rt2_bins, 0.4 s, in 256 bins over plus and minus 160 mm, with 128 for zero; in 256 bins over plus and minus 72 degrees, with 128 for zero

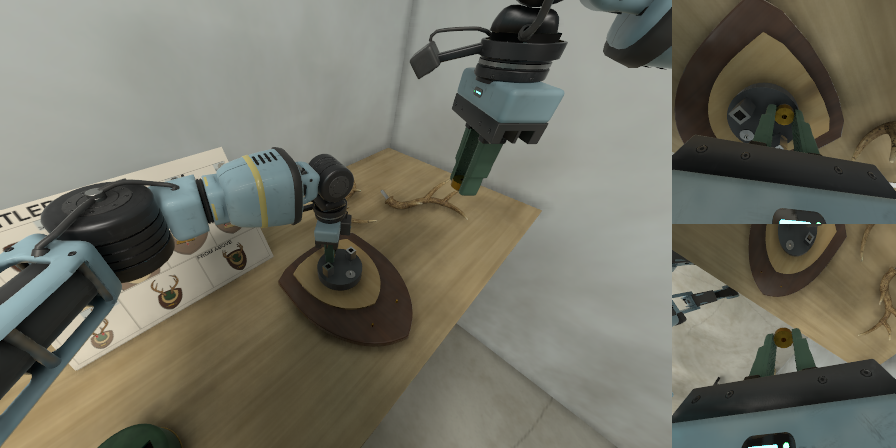R 457 -175 1194, 0 0 -100, 100 -1 0, 23. L 562 12 925, 0 0 -100, 99 -13 0, 24. Base. Head 0 42. Camera 174 0 1367, 74 0 -67, 0 -100 0

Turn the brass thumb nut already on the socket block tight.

0 128 128 128 128 128 128 222 127 129 128 128 128 39 225 128 128 128 128 128
